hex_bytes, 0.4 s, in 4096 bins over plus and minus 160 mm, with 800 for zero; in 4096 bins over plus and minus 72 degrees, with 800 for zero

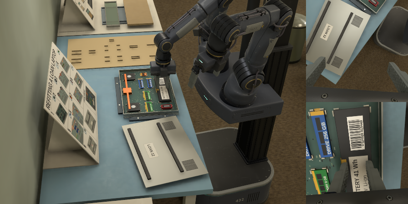R 54 1089 1567, 0 100 0, 99 0 11, 31. L 183 793 1188, -18 96 22, 78 0 63, 110. Base. Camera 1907, 1 60 80, 100 -1 0

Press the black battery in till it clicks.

7F8803856800800800B8A800800800800800800000800800800
